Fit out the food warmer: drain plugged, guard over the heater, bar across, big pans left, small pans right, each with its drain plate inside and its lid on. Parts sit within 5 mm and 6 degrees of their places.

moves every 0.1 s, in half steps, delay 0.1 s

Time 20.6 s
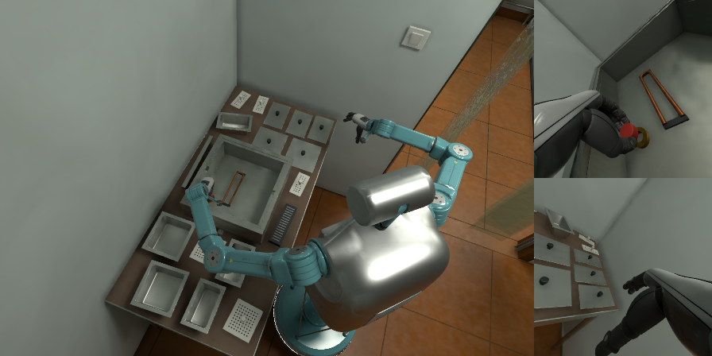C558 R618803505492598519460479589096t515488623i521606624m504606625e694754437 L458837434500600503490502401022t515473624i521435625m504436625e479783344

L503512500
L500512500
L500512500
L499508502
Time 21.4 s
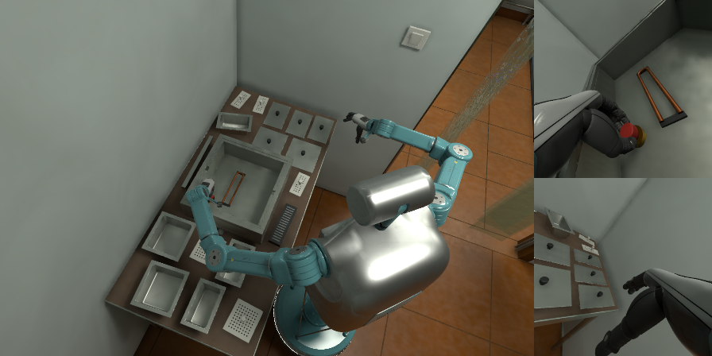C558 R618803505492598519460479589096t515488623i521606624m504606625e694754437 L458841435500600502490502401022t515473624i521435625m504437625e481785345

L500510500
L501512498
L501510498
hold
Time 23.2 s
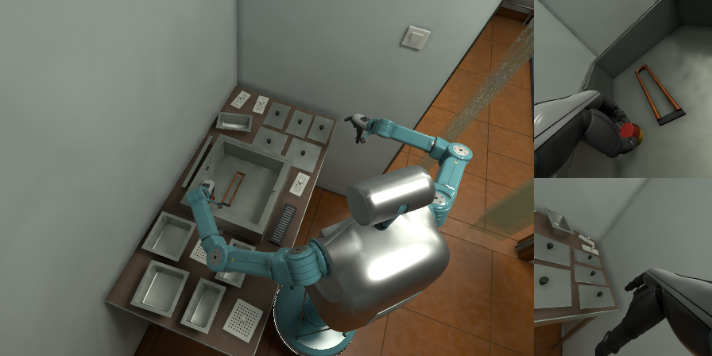C558 R618803505492598519460479589071t515488623i515604624m506543574e694754437 L458843435500600503490502401022t516473624i521434625m504437625e481785345

R446510455497488497500t500512501i500490500 Lt500501500m500499500
R432512444495486496500t500510500i500497500 L500498500t500502500i500498500m500498500
R423516436494484498500i500499500 L500490500t500502500i500498500m500498500
R419518432494482498500t500500499i500498500 L499482502t500504500i500496500m500495500
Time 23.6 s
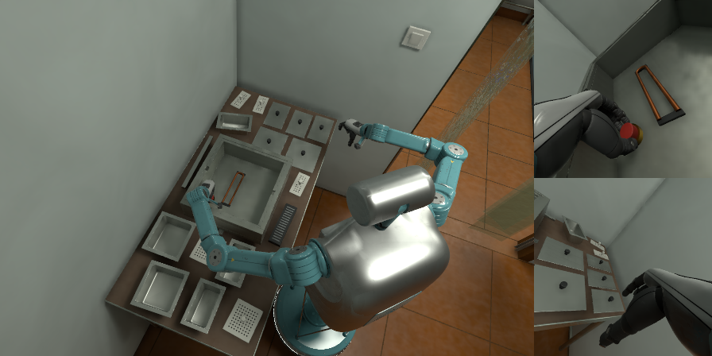C558 R608805497492598517453482586049t515502626i515589626m506543574e691756439 L458843435500600502490502401026t515475624i521432625m504435625e481785345

R420518430497480497500t501507501i501485500m500500499e458512521 L499470502t500506500i500494500m500491500
R423516430497480497500t500501500i500501500m500500501 L500462500
R424514429494482498500t500509500i500493500m500500499 L501454498
R425516424494482498500t499498499i499508500m500500501 L503448500501496498500
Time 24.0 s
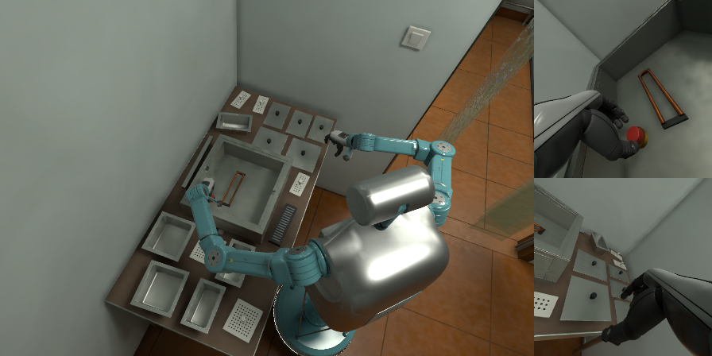C558 R591808482492599513441485579040t516507626i516581626m506543574e682760443 L458838435500600503490502401038t515480624i521427626m504427625e480784344

R428516421494482498500t500497499 L507444501504486498500i500499500
R431516421495482496500i500506499 L511442502508476499500
R433516418497482497500e440516511 L516442500510470501500
R438516416497482497500e438514507 L517440502511468499500
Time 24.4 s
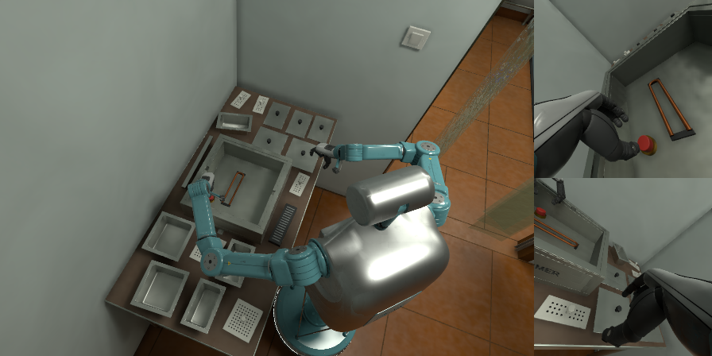C558 R576812465493599508431490571045t515505624i515588626m506543574e670765446 L459826435499600506500506400041t515481624i521425626m504425625e477781339

R439514415497484497500e435518504 L518440500513468501500
R442516412495484496500e432520502 L518440500511468502500
R444516409497482495500 L518446500509468502500
R447514409498482496500 L516448503509472502500
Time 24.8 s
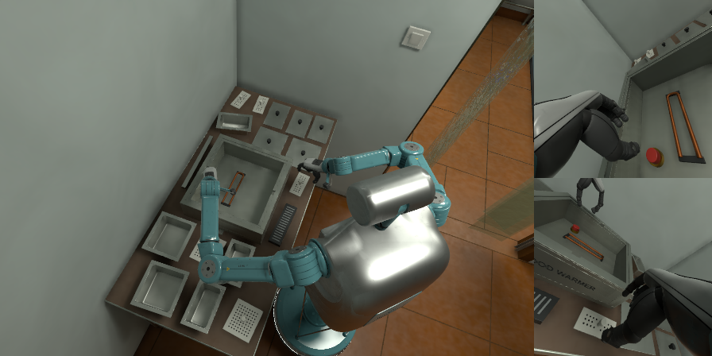C558 R563815447495600505422493563046t515505624i515589625m506543575e656768447 L463813435496599514523514404041t515481624i521425626m504425625e476781334

R450516408497484497500 L513460503507478501500
R451516407497484497500 L509470502507484501500
R450514408497484497500e426516481 L504482501504490501500
R450516408495484496500e425512477
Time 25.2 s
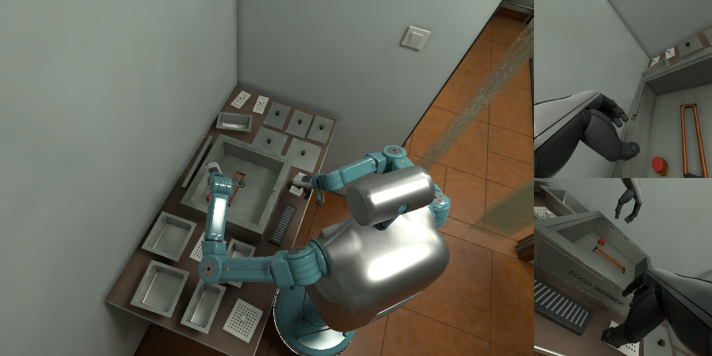C558 R552818427497600503415496552046t515505624i515589625m506543575e641773445 L466804436492598518539520410041t515481624i521425626m504425625e476781335

R455524415497484497500
R462534427497486497500
R475538452498492499500
R488540477
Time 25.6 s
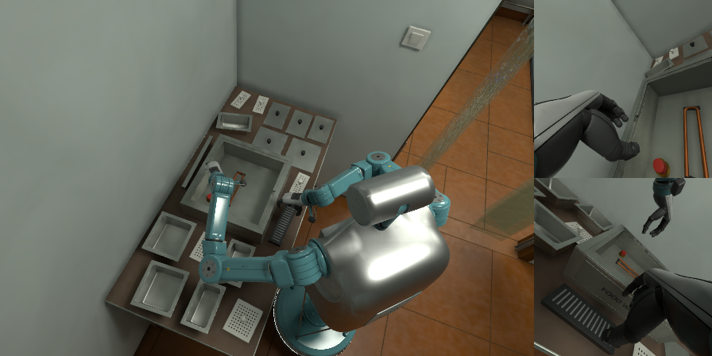C558 R542823409500600500410499543046t515505624i515589625m506543575e627777439 L466803436491598519540521411041t515481624i521425626m504425625e476781335

R497528495500498500500
hold
hold
hold
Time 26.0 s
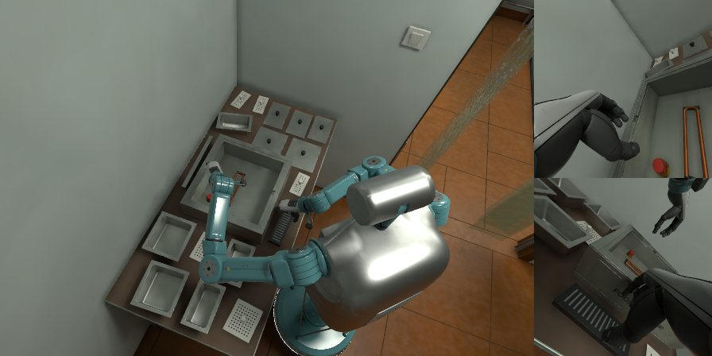C558 R541829406500600500409500541046t515505624i515589625m506543575e625780437 L466803436491598519540521411041t515481624i521425626m504425625e476781335

R502520501
R502540501
R503554503500502500500e508520491
R502556501e506520490
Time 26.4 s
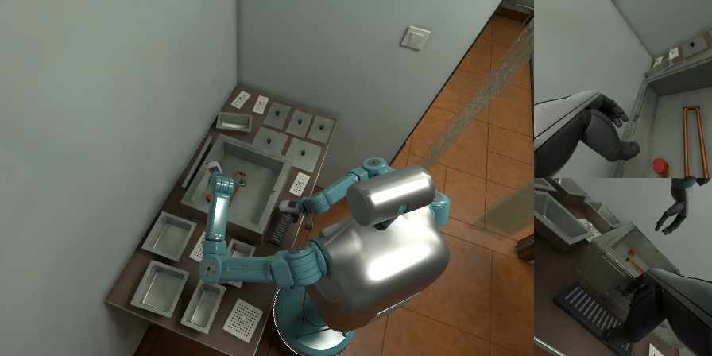C558 R541833407500600500409500541046t515505624i515589625m506543575e626782436 L466803436491598519540521411041t515481624i521425626m504425625e476781335

R502556501e506522487
R501552498e505522486
R500542500e505518488
R500530500e502512491
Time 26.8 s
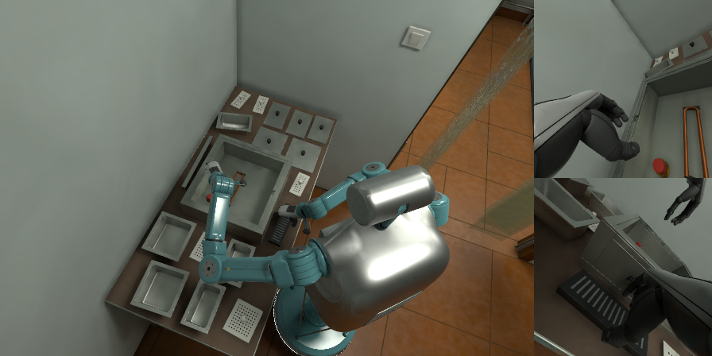C558 R542845407500600500409500542046t515505624i515589625m506543575e627787433 L466803436491598519540521411041t515481624i521425626m504425625e476781335

R500516500
hold
hold
hold
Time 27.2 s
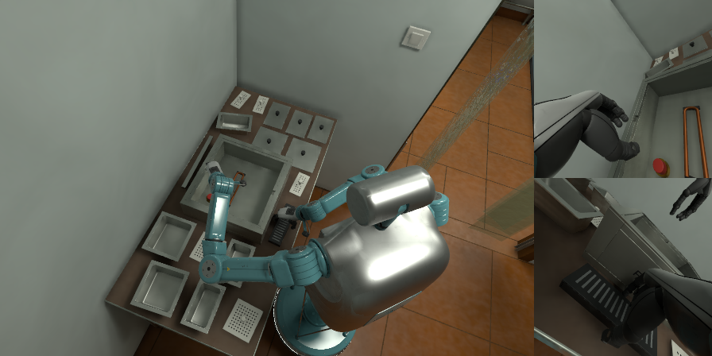C558 R542849407500600500409500542046t515505624i515589625m506543575e628788432 L466803436491598519540521411041t515481624i521425626m504425625e476781335

Rt500506500i500494500
hold
Rt500506500i500494500
Rt500505500i500494500
Rt500504500i500499500
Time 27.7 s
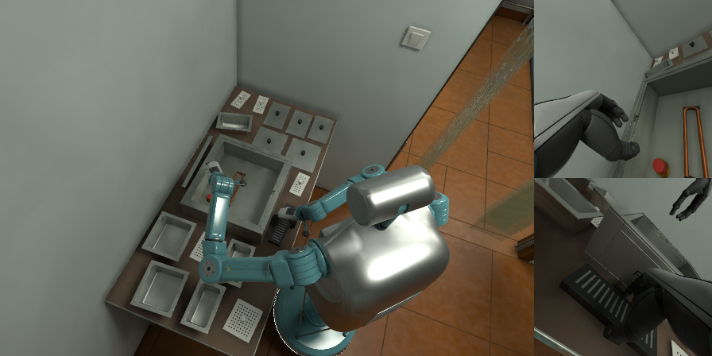C558 R542849407500600500409500542037t515511624i515583625m506543575e628788432 L466803436492598519540521411041t515481624i521425626m504425625e476781335

Rt500503500
Rt500502500i500496500m500500499
Rt500508500i500489500m500500497
Rt501514499i501484499
Rt501515498i502485498m500500497
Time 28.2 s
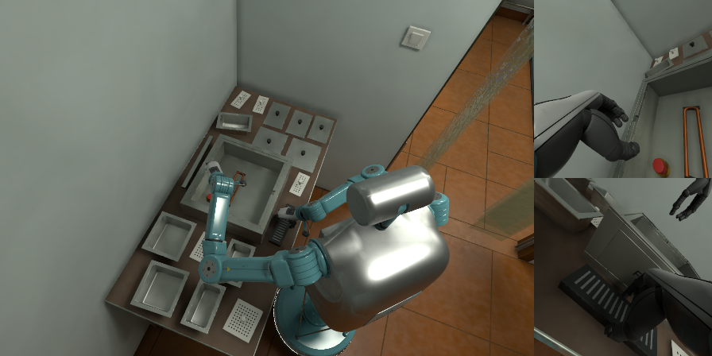C558 R542849407500600500409500542033t515513625i515580625m506543573e628788432 L466803436492598519540521411041t515481624i521425626m504425625e476781335

Rt501517497i502483497m500500497
Rm500500497
Rm500500497
Rt501517498m500500497
hold
Rm500500497
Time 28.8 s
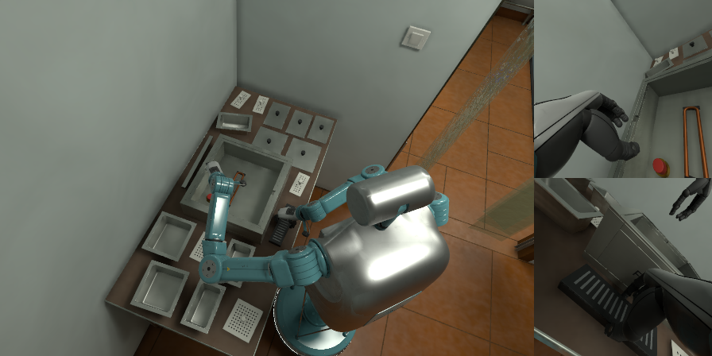C558 R542849407500600500409500542033t515513624i515579625m506544567e628788432 L466803436492598519540521411041t515481624i521425626m504425625e476781335

R500492500
R500482500
R499460502m500501498
R500440500
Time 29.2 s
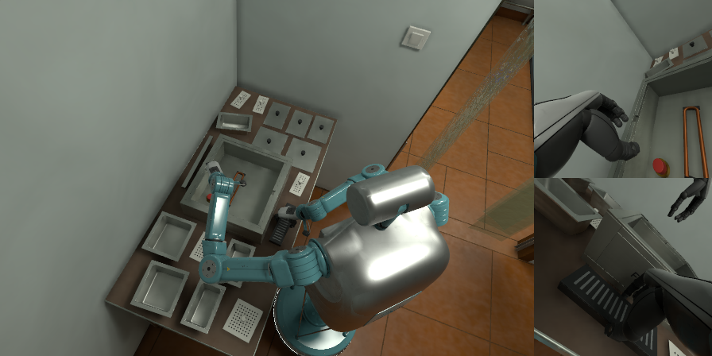C558 R542847407500600500409500542033t515513624i515579625m506544565e628788432 L466803436492598519540521411041t515481624i521425626m504425625e476781335

R500418500e492464522
R500406500e488456526
R500400500e485454524
R498404499e486456519
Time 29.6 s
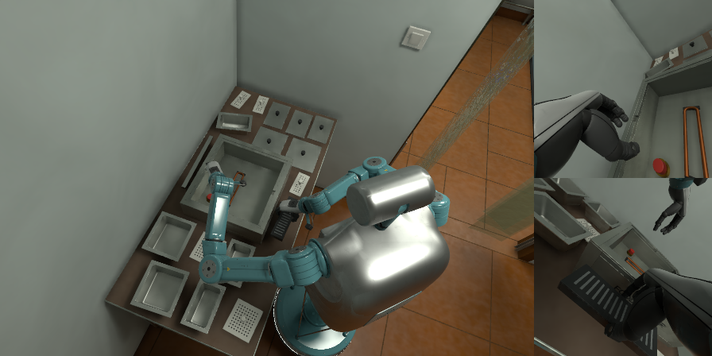C558 R542829407500600500409500542033t515513624i515579625m506545563e626781437 L466803436492598519540521411041t515481624i521425626m504425625e476781335

R498418499e487460515
R500438500e488470511
R500466500e493484508
R500488500
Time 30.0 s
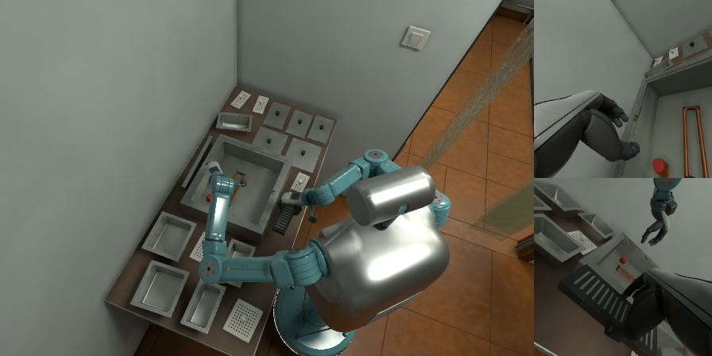C558 R542813407500600500409500542033t515513624i515579625m506545563e624773440 L466804436492598519540521411041t515481624i521425626m504425625e476781335

R500498500
hold
hold
B501499502
B502498509
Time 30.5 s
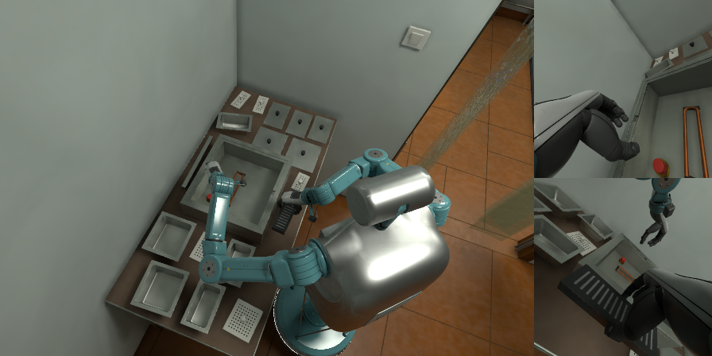C558 R542813407500600500409500542033t515513624i515579625m506545563e623772440 L466803436491598519540521411041t515481624i521425626m504425625e476781335

B504496518
B506495527
L500500500 B509493536
B511491544
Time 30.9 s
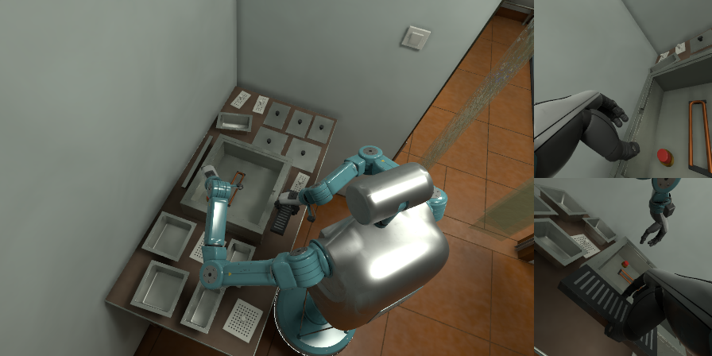C558 R538813406500600500407500536033t515513624i515579625m506545563e619772443 L461803430490598518546521413041t515481624i521425626m504425625e477781331

B512490551
B514489558
B515488564
B517487569
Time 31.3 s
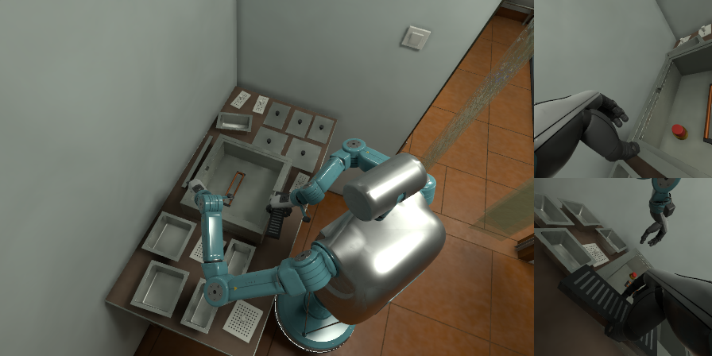C558 R530813401500600500402500520033t515513624i515579625m506545563e604772451 L449803412487598516559521422041t515481624i521425626m504425625e482781318

B518486574
B518485577
B519485578
B519485579
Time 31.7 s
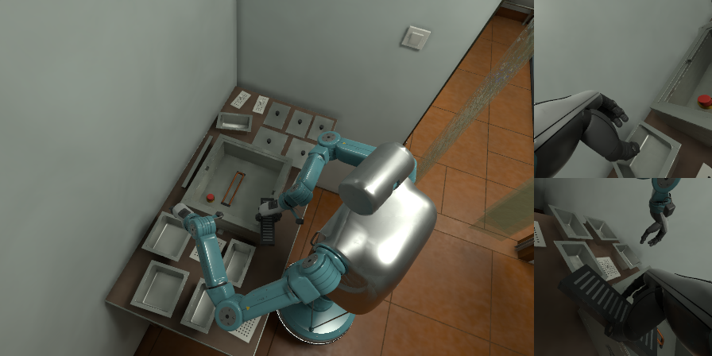C558 R519813393500600500400500497033t515513624i515579625m506545563e581772459 L438803385484598513576521438041t515481624i521425626m504425625e491781302

B519485579
B519485578
B519486575
B518487571
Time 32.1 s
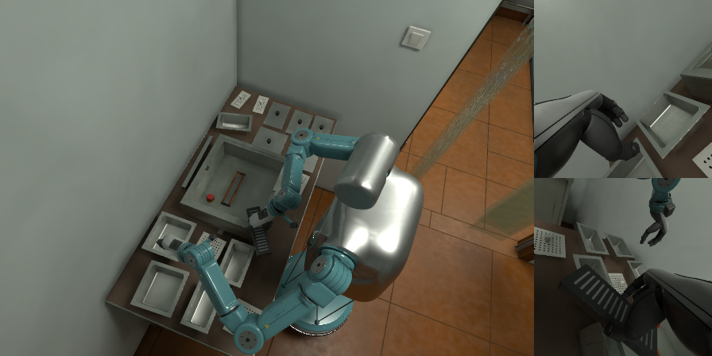C558 R511813382500600500404500473033t515513624i515579625m506545563e554772461 L434803355481598509588521458041t515481624i521425626m504425625e506781287

B516487567
B514488562
B513489555
B512491548
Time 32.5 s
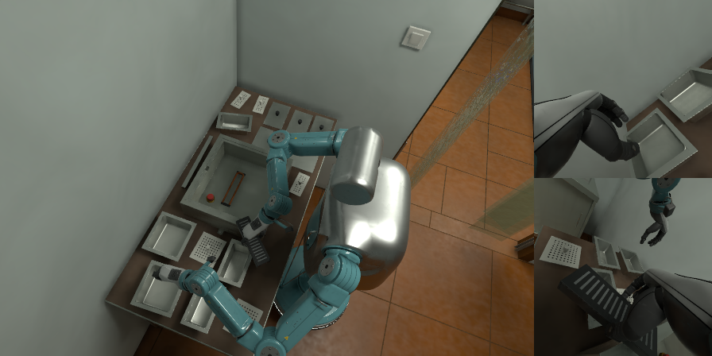C558 R506813372500600500411500454033t515513624i515579625m506545563e532772457 L436803330480598505595521477041t515481624i521425626m504425625e521781277

B510492540
B507494532
B505496523
B503497514
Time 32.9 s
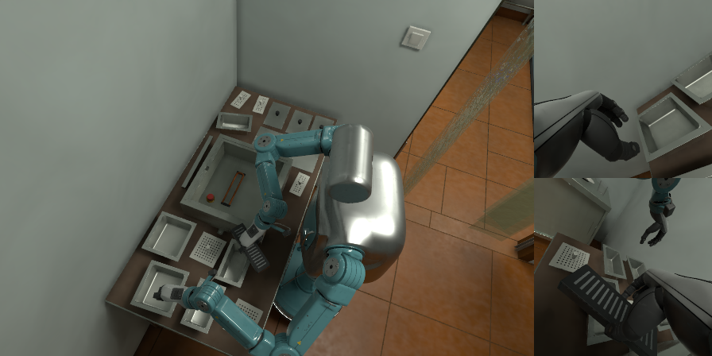C558 R503813366500600500417500444033t515513624i515579625m506545563e518772453 L439803316480598503597521488041t515481624i521425626m504425625e531781273

hold
hold
hold
hold
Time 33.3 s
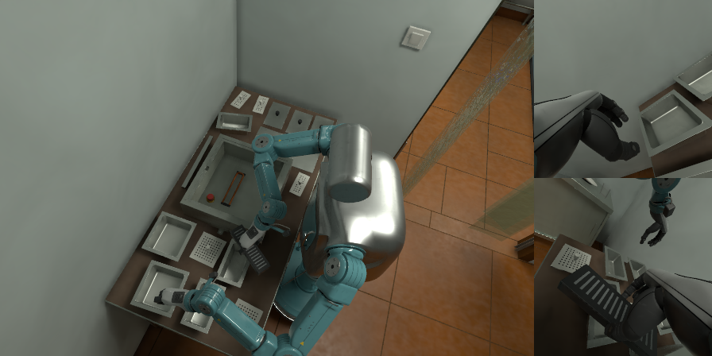C558 R503813365500600500418500443033t515513624i515579625m506545563e516772452 L440803314480598502597521489041t515481624i521425626m504425625e533781272

hold
R499500504500502500500
R487498524500508500500
R472498547500518500500
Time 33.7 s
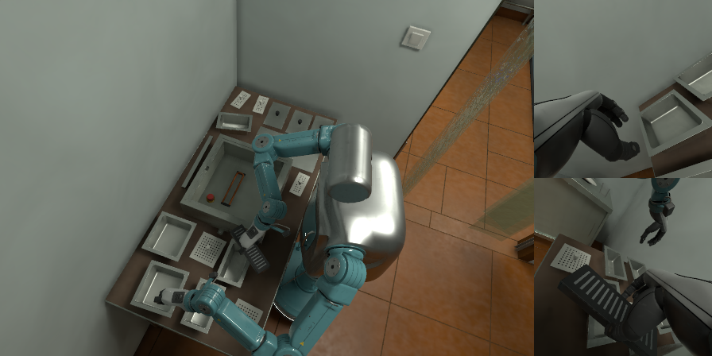C558 R503813365500600500417500444033t515513624i515579625m506545563e516772452 L440803314480598502597521489041t515481624i521425626m504425625e533781272

R458500572500528500500
R451500587500532500500
R448498596499536502500e519492570
R449498601499538502500e522490569
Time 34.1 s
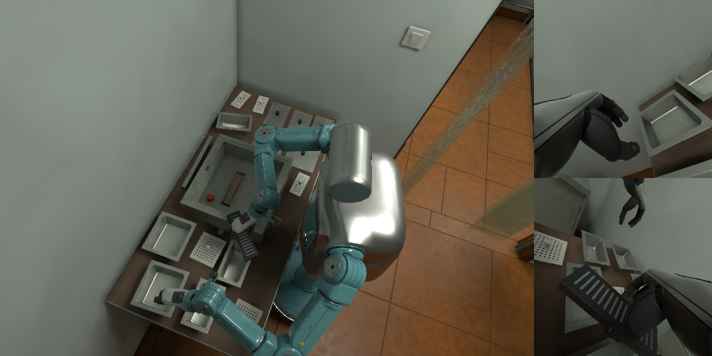C558 R494813381500600500408500461033t515513624i515579625m506545563e518773462 L440803314480598502597521489041t515481624i521425626m504425625e533781272

R456498605500538500500e526492568
R463500609502538501500e530494566
R471498610502538501500e534492567
R481500610500536500500e537490567
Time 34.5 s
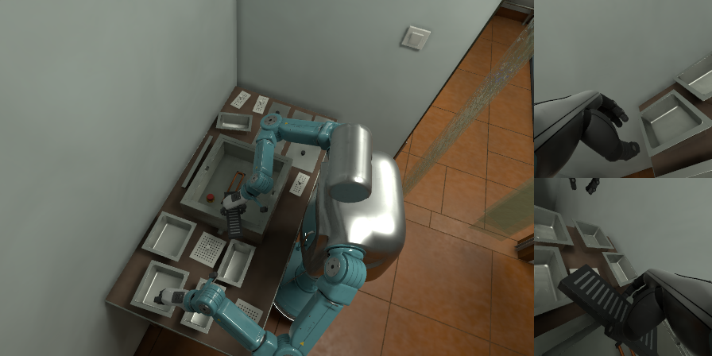C558 R485813404499600499401499489033t515513624i515579625m506545563e524771477 L440803314480598502597521489041t515481624i521425626m504425625e533781272

R489500613500534500500e544490568
R496500614502534501500e550490565
R501506612502536501500e552490559
R504518605500536500500e552494550
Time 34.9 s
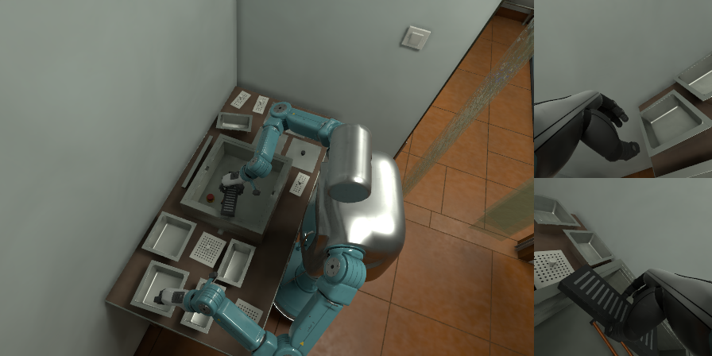C558 R483813428498600499401498514033t515513624i515579625m506545563e533769492 L440803314479598502597521489041t515481624i521425626m504425625e533781272

R503538590500532500500e547502538
R501552572502526501500
R501568551
R502576534500504500500
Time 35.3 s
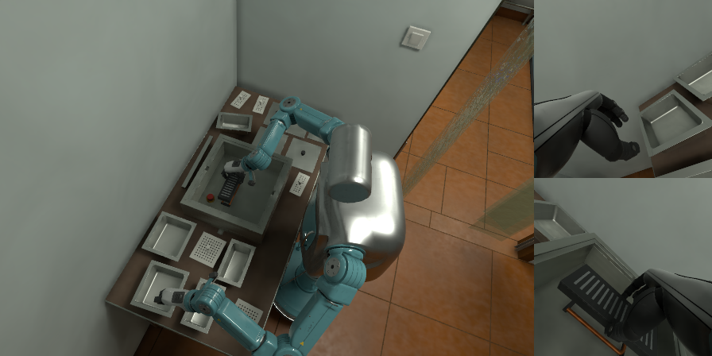C558 R483822446498600500406498535033t515513624i515579625m506545563e543769501 L440803314480598502597521489041t515481624i521425626m504425625e533781272

R503568518
R501550508
R500526500
R500508500
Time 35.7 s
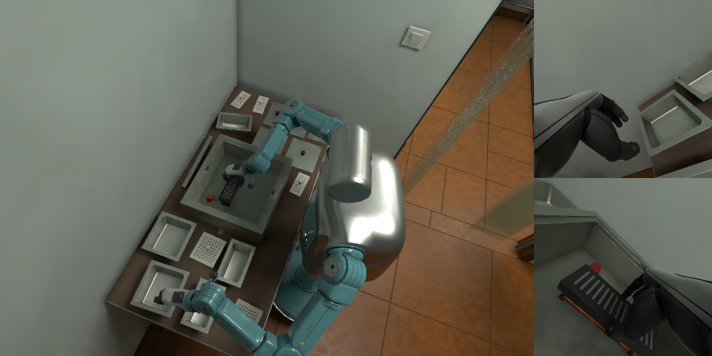C558 R484835449498600500407498535033t515513624i515579625m506545563e548774501 L440803314480598502597521489041t515481624i521425626m504425625e532781272

hold
R500500500
hold
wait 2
R500512500500500497500
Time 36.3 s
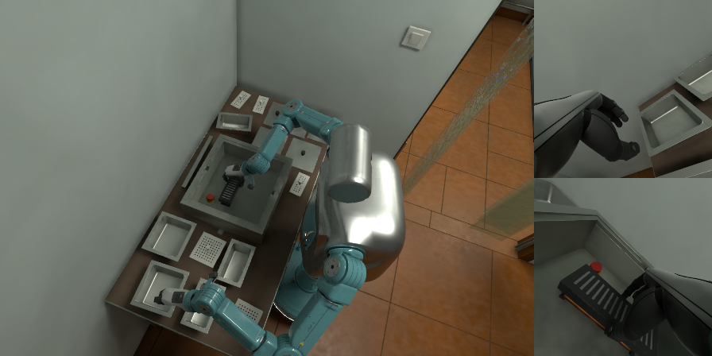C558 R484835449498600500406498535033t515513624i515579625m506545563e548774501 L440803314480598502597521489041t515481624i521425626m504425625e532781272

R502524501498500496500
R502526501
R500518500
R500516500e498500499
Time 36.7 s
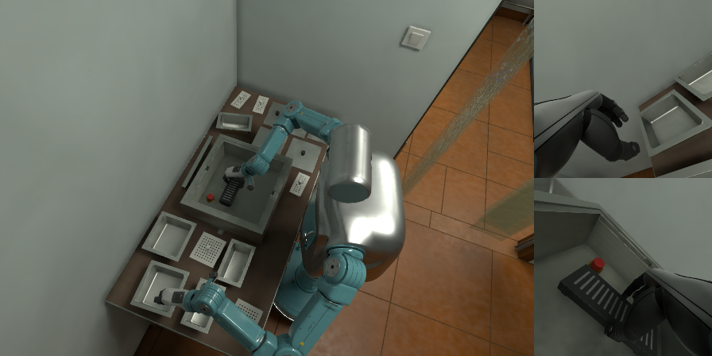C558 R484839449500600499406500535033t515513624i515579625m506545563e548776500 L440803314480598502597521489041t515481624i521425626m504425625e532781272

R500516500
R500516500
R500514500
R500508500
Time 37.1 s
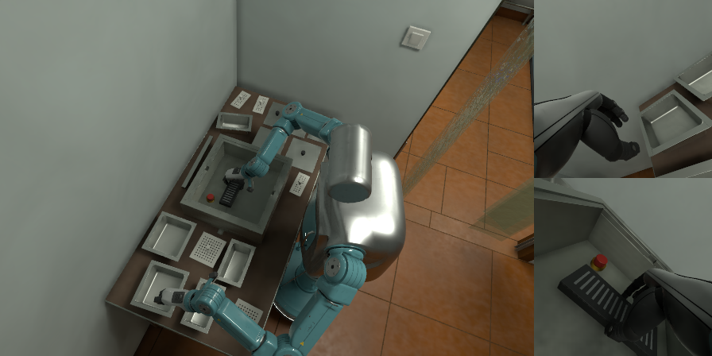C558 R484843449500600499406500535033t515513624i515579625m506545563e548776500 L440803314480598502597521489041t515481624i521425626m504425625e533781272

hold
hold
hold
Rt501509499i500492499
Rt501500500i500499500
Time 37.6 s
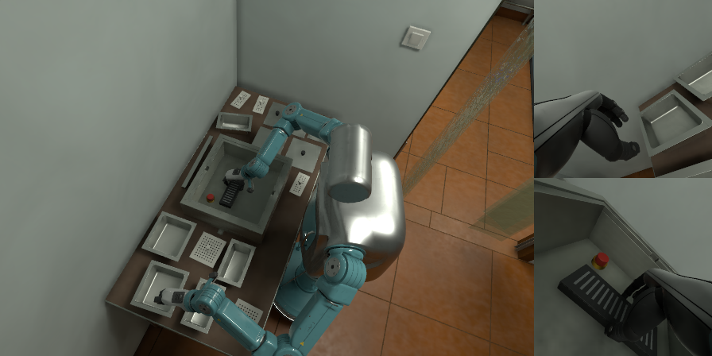C558 R484844449500600499406500535033t515513624i515579625m506545563e548777499 L440803314480598502597521489041t515481624i521425626m504425625e533781272

R500496500t500499500i500501500
R500494500t499498500i500501500
R500488500t499498500i500502500
R500480500t500498500i501503500
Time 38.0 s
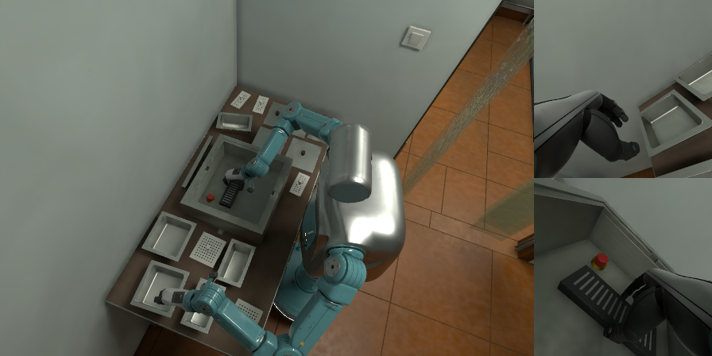C558 R484843449500600499406500535037t515511624i515581625m506545563e548777500 L440803314480598502597521489041t515481624i521425626m504425625e533781272

R500470500t500493500i500508500m500499504
R500460500t500494500m500500506
R500450500t500496500m500500506
R499440502t500499500m500500506
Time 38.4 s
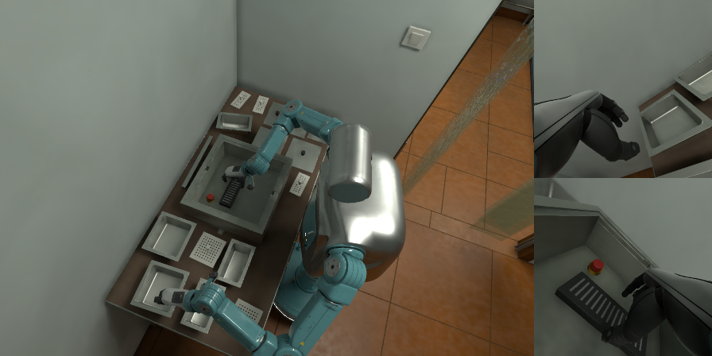C558 R484836449500600499406500535046t515505624i515588625m506544568e548775501 L440803314480598502597521489041t515481624i521425626m504425625e533781272

R489426509m500499505e492462515
R476418521
R456430538500498497500m500500502
R439452555498498496500
